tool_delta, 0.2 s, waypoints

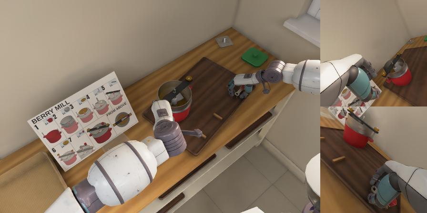R 392 1113 847, -2 100 2, -88 -3 48, 28, tips 21 34 153, 34 82 154, 9 82 155. L -12 866 539, -9 95 30, 24 31 -92, 37, tips 21 -29 153, 34 -86 155, 9 -87 155. Base. Camera 1146, -2 82 57, 100 2 0

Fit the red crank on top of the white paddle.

R500500500499500499491t500504500i500495500m500494499 L501500500500500500501t500500500i500499501 B500500500
